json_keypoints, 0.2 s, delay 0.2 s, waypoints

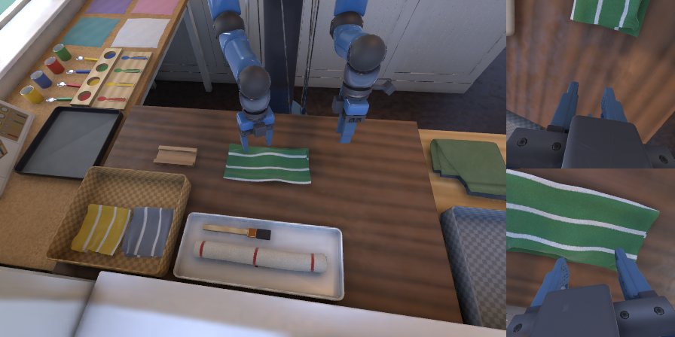R 552 -43 908, 9 -1 -100, 41 -91 5, 65. L 537 207 957, 26 1 -97, -96 -9 -26, 34. Base. Camera 987 36 1540, -48 -11 -87, -11 99 -6
{"right": {"points": [541.3, -41.2, 1027.7, 534.6, -4.5, 906.1, 569.2, -81.5, 910.3]}, "left": {"points": [505.7, 206.3, 1072.4, 511.1, 204.4, 949.5, 563.0, 209.5, 963.6]}, "base": [0.0, 0.0, 0.000]}

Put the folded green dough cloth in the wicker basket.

{"right": {"points": [560.0, -20.3, 1014.7, 556.7, 22.1, 894.1, 570.7, -65.3, 895.5]}, "left": {"points": [505.6, 206.1, 1072.4, 511.2, 204.2, 949.5, 563.1, 209.3, 963.7]}, "base": [-0.5, -0.5, -0.001]}
